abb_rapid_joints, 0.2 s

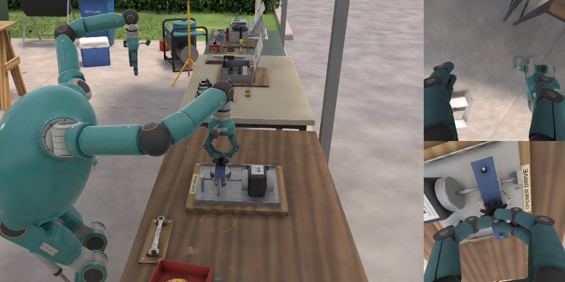R joints 118 71 -69 84 100 -102 -111, 575 -266 128, -1 0 -100, -88 47 1, 2, tips 0 -11 129, 12 8 131, -12 9 131. L joints 72 134 -33 100 -53 99 -85, 349 498 238, 0 0 -100, 0 -100 0, 126, tips 0 75 145, 12 -74 147, -12 -74 147. Torso joints 353. Base. Camera 241 -1543 829, 21 88 -44, 97 -23 0
T_ROB_R: MoveAbsJ [118.2,71.1,-69.1,84.0,100.0,-101.7,-110.5], vmax, fine, tool0;
T_ROB_R: g_MoveTo 2.4;
T_ROB_R: Set_thumb [0.0,-10.9,128.9];
T_ROB_R: Set_index [11.5,8.4,130.6];
T_ROB_R: Set_middle [-11.5,8.7,131.1];
T_ROB_L: MoveAbsJ [72.4,134.2,-33.2,99.6,-53.3,99.1,-84.7], vmax, fine, tool0;
T_ROB_L: g_MoveTo 126.1;
T_ROB_L: Set_thumb [0.0,75.1,145.4];
T_ROB_L: Set_index [11.5,-74.1,146.5];
T_ROB_L: Set_middle [-11.5,-74.1,146.5];
Set_torso [353.5];
Set_base [0.0,0.0,0.0];

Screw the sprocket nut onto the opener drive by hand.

T_ROB_R: MoveAbsJ [118.0,71.1,-69.0,83.9,100.1,-101.6,-80.7], vmax, fine, tool0;
T_ROB_R: g_MoveTo 0.0;
T_ROB_R: Set_thumb [0.0,-6.3,126.6];
T_ROB_R: Set_index [11.5,5.0,128.6];
T_ROB_R: Set_middle [-11.5,3.7,128.1];
T_ROB_L: MoveAbsJ [72.3,134.1,-33.2,99.5,-53.3,99.2,-84.8], vmax, fine, tool0;
